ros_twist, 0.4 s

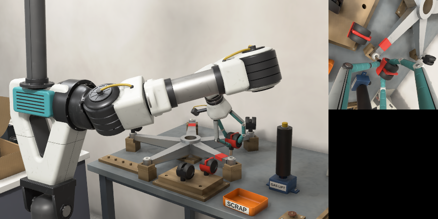R 620 -290 142, 49 -8 -87, 86 -13 49, 32, tips 0 -16 197, 23 12 199, -22 12 199. Base. Camera -839 -948 727, 81 52 -28, 53 -85 -4

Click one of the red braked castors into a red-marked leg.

twist: {linear: {x: 0.002, y: 0.002, z: -0.013}, angular: {x: -0.04, y: -0.13, z: 0.00}}
gripper: {position: 0.017}
thumb: {thumb_x: 0.000, thumb_y: -0.003, thumb_z: 0.002}
index: {index_x: 0.000, index_y: 0.002, index_z: 0.000}
middle: {middle_x: 0.003, middle_y: 0.001, middle_z: 0.000}
cmd_vel: {linear: {x: 0.000, y: 0.000}, angular: {z: 0.000}}
